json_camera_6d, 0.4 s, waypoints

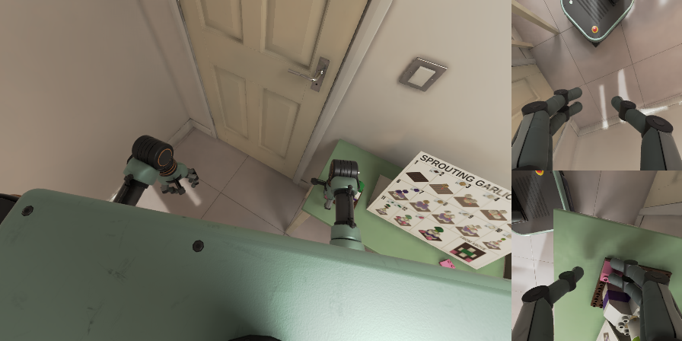R 294 114 823, 11 48 87, 30 -85 43, 36, tips 0 -28 145, 12 27 147, -12 24 144. L -254 56 709, 0 43 90, -86 47 -22, 42, tips 0 30 146, 12 -29 147, -12 -28 146. Base. Camera 1571, 0 -43 -90
{"right": {"position": [0.294, 0.114, 0.823], "rotation": [-0.948, -0.214, 0.235, 0.300, -0.850, 0.434], "gripper": 0.036, "thumb": [0.000, -0.028, 0.145], "index": [0.012, 0.027, 0.147], "middle": [-0.012, 0.024, 0.144]}, "left": {"position": [-0.254, 0.056, 0.709], "rotation": [0.518, 0.772, -0.370, -0.856, 0.466, -0.225], "gripper": 0.042, "thumb": [0.000, 0.030, 0.146], "index": [0.012, -0.029, 0.147], "middle": [-0.012, -0.028, 0.146]}, "base": [0.000, 0.000, 0.000]}

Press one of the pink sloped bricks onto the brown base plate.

{"right": {"position": [0.294, 0.119, 0.829], "rotation": [-0.949, -0.214, 0.231, 0.299, -0.845, 0.443], "gripper": 0.039, "thumb": [0.000, -0.028, 0.145], "index": [0.012, 0.027, 0.147], "middle": [-0.012, 0.029, 0.148]}, "left": {"position": [-0.254, 0.056, 0.709], "rotation": [0.518, 0.772, -0.370, -0.856, 0.466, -0.226], "gripper": 0.042, "thumb": [0.000, 0.029, 0.146], "index": [0.012, -0.029, 0.147], "middle": [-0.012, -0.029, 0.146]}, "base": [0.000, 0.000, 0.000]}
